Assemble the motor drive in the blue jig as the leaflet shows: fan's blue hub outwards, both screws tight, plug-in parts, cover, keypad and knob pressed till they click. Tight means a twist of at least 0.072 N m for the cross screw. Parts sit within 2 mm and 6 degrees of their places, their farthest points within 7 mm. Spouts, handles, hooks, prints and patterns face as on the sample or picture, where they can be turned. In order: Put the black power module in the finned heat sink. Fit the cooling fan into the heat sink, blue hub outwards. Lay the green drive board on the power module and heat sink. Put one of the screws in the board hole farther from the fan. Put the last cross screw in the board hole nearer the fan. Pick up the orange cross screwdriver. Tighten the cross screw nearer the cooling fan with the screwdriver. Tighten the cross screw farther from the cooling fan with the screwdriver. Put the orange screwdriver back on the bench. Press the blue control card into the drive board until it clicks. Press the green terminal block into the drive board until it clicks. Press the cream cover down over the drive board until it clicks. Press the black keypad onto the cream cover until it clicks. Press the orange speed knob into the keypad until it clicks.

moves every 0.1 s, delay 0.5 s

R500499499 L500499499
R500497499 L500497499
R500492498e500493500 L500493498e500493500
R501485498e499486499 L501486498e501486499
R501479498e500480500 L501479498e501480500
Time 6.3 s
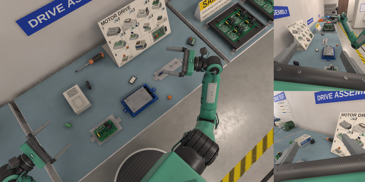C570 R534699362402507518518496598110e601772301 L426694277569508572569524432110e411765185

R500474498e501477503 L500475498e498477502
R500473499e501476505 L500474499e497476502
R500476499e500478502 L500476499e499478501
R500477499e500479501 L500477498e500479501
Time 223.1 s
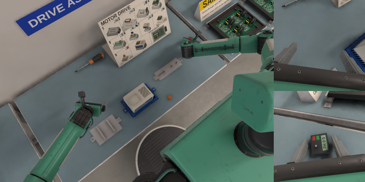C570 R591764434534560572590501457043e653688376 L446741324507577564599500488110e418661209

R485475485500488500500
R478476479500483500500
R476479477500481500500
R476483477500481500500
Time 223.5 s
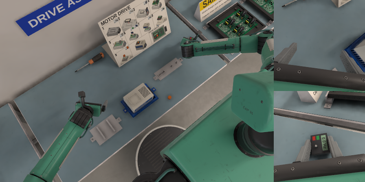C570 R591762434534560572590501457043e654687377 L446741324507577564599500488110e418661209

R476485477500482500500
R475487477500482500500
R476489476500481500500
R476489475500481501500
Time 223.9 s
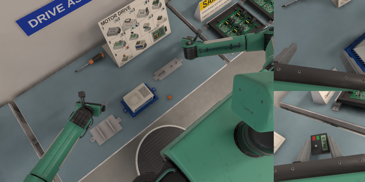C570 R583753426518560578597500478043e658682377 L446741324507577564599500488110e418661209

R476489475500481501500
R476490475500481500500
R476491475500482500500
R476492475500482501500
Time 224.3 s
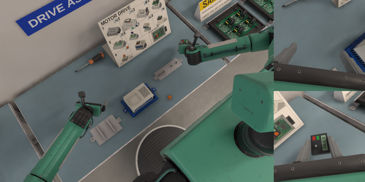C570 R570747415493560580600500509043e661680378 L446741324507577564599500488110e418661209

R476492475500481501500
R477492474500481500500e498495504
R477493474500481500500e496495505
R476493474500481500500
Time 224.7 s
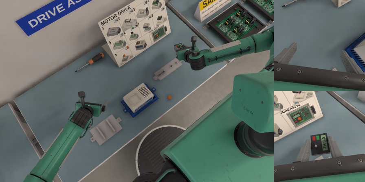C570 R561743406474560575594500533043e662678378 L446741324507577564599500488110e418661209

R477493474500482501500
R477493473500482501500
R477494473500481500500
R477494473500481500500
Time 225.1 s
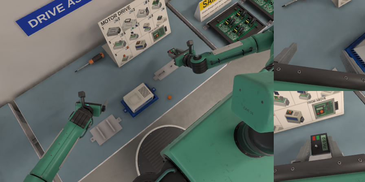C570 R551740395454560565582500558043e661676379 L446741324507577564599500488110e418661209

R478494473500481500500
R478495473500481500500
R478495472500481501500
R479495472500482501500
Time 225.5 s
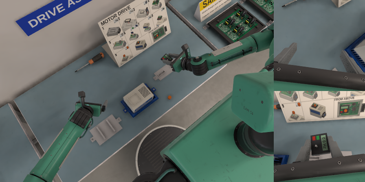C570 R539738382436560548560500580043e659676381 L446741324507577564599500488110e418661209

R479495473500482500500
R479496472499481500500
R479497472499481500500
R480497472500481500500
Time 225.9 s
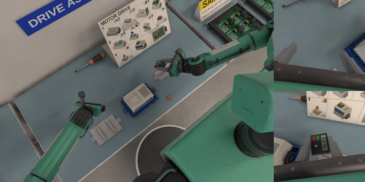C570 R530736372426560531538500592043e655676383 L446741324507577564599500488110e418661209

R481497473500481500500
R481497473500482500500
R481498473500482500500
R481499472500481500500
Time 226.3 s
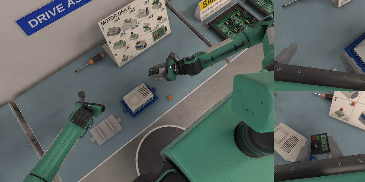C570 R521735360421560509511500599043e647674388 L446741324507577564599500488110e418661209

R481499472500481500500
R481500472500481500500
R481501473500481500500
R483503474500482500500
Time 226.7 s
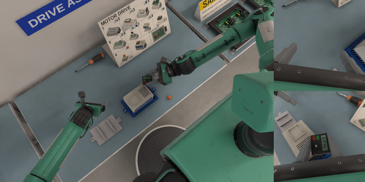C570 R511734347422560484480500598043e634670394 L446741324507577564599500488110e418661209

R485505475500483499500
R488507480500487499500
R492508487501491500500
R497507492500495501500 L502499500
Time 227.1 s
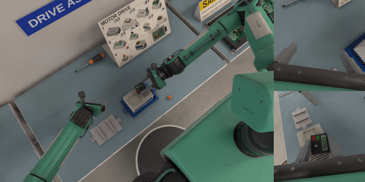C570 R503734337428560465456500590043e613660400 L446741324507577564599500488110e418661209

hold
R502500500500500500500
hold
hold
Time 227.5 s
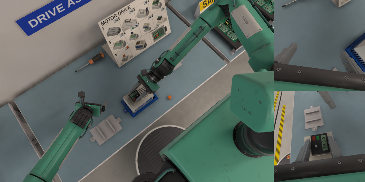C570 R497737328437561452439500580043e593652401 L446741324507577564599500488110e418661209

R502502499
R503505499501500500500
R502506499
R501504499
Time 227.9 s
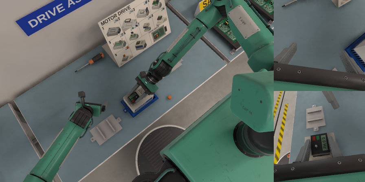C570 R497738328437560451438500579043e592652401 L446741324507577564599500488110e418661209

hold
R501500500
hold
hold
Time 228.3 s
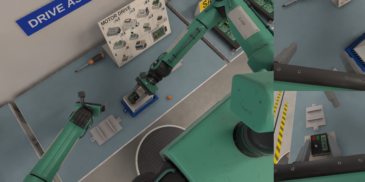C570 R497740327437561451438499579043e592654400 L446741324507577564599500488110e418661209

R501502499
R501505499
R501507499
R501509499
R501510499
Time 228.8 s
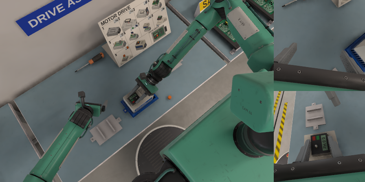C570 R497741327437561451438499579043e592654400 L446741324507577564599500488110e418661209

hold
hold
hold
R501511499
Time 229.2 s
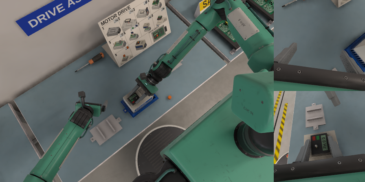C570 R497741327437560451438499579043e593656400 L446741324507577564599500488110e418661209

R501513499
R501515499
R501516499
hold
hold
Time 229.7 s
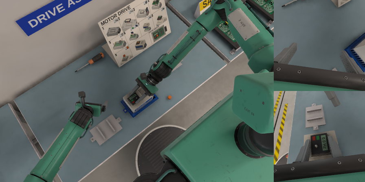C570 R497741327436559451438499578043e593656400 L446741324507577564599500488110e418661209

R501512499
R502507499
R502502500
R502499500
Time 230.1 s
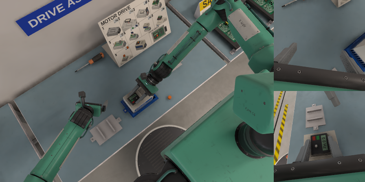C570 R497742327436559450438499578043e593657400 L446741324507577564599500488110e418661209

R502498499
hold
hold
hold
R502499499500500500500
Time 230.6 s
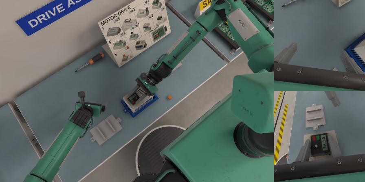C570 R497742327437560451438499578043e593656400 L446742324507577564599500488110e418661209

hold
hold
hold
hold
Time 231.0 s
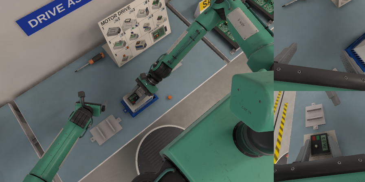C570 R497742327437560451438499579043e593656400 L446741324507577564599500488110e418661209

hold
hold
hold
R501499500500500500510
R501499500500500500508
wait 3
R502495499
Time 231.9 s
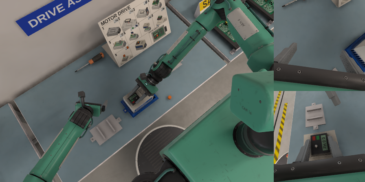C570 R497742327437560451438499579046e593656400 L446741324507577564599500488110e418661209

R502488499
R501484500
R501485501
R502490500
R501495500
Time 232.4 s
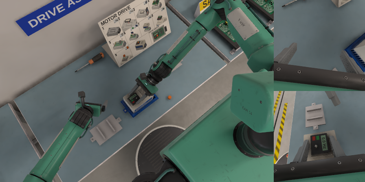C570 R497742327437560451438499579051e593655400 L446741324507577564599500488110e418661209

hold
hold
R502498499500500500486
R506493500501501499500
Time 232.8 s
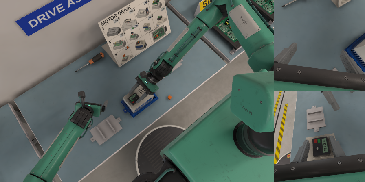C570 R497736327437560451438499579051e593650401 L446741324507577564599500488110e418661209

R512487502501504498500
R526489505502508497500
R541495507504512495500
R550504509504515493500
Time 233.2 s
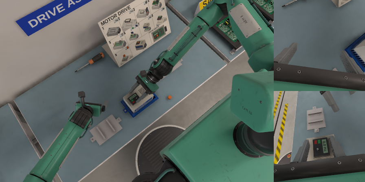C570 R497735327437560451438499579047e593649401 L446741324507577564599500488110e418661209

R552512509504516492500e558524494
R551518509504516492500
R550523509503516492500
R548528508502515492500
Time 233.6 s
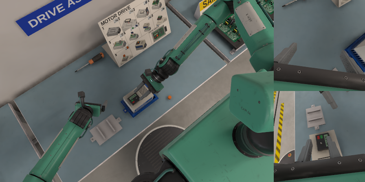C570 R507731330435565461448499585037e606650403 L446741324507577564599500488110e418661209

R544532507502513493500
R537536506502511494500
R529537504501509495500
R517530502500505497500
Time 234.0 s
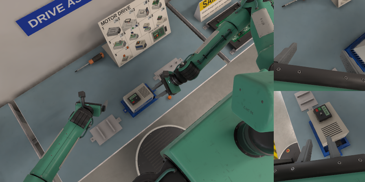C570 R532740335437576482472499596037e630660399 L446741324507577564599500488110e418661209

R507521501500502499500
R502510500
R501503499
hold
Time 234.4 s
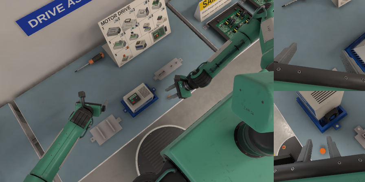C570 R546754337441581492486499599037e643668392 L446741324507577564599500488110e418661209

hold
R500506499
R500512500
R500515500
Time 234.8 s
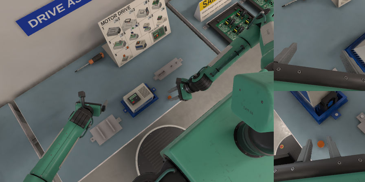C570 R548760337442581493488499599037e644671391 L446741325507577564599500488110e418661209

R501513500
R501508499
hold
hold
hold
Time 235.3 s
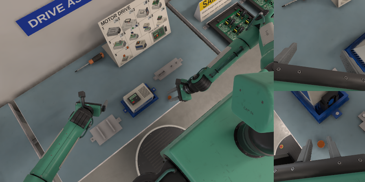C570 R547763338442581494488499599037e643673390 L446741324507577564599500488110e418661209

R501499500500500500471
hold
hold
hold
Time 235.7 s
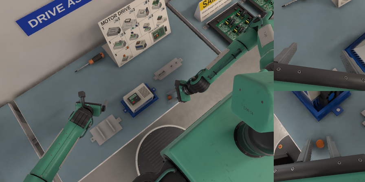C570 R547766337442581493488499599037e643675389 L446741324507577564599500488110e418661209

R501495499
R501487499
R497475499
R492463498
R485456496500498500500
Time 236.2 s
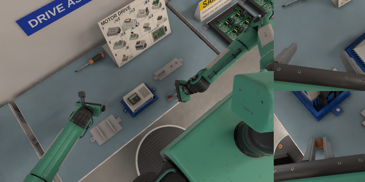C570 R547766338442581493488499599019e643674389 L446741324507577564599500488110e418661209

R478455495500497500500
R471458494500496500500
R465461492500496500500
R460466491501495500500
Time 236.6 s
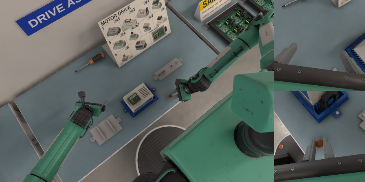C570 R546759337442581493488499599018e643670392 L446741325507577564599500488110e418661209

R457471490500494500500
R454477490500494500500
R451483489500494500500
R453494490500495500500
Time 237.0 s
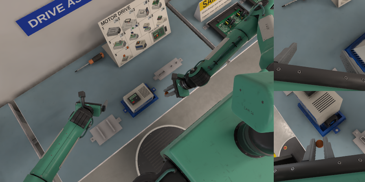C570 R536740335442581491483500599018e630662398 L446741325507577564599500488110e418661209

R458507491500495501500
R470516493
R486518496e485514494
R497513499500499500500e497511497
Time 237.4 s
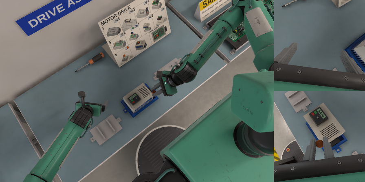C570 R516729331444581486475499597018e606655402 L446741325507577564599500488110e418661209

Re501505499
hold
hold
hold
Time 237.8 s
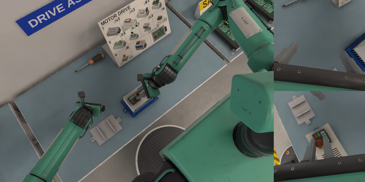C570 R499732327444581483470499595018e591658399 L446741324507577564599500488110e418661209

R502503500
R502506499500500501500
R502506499
R502504500
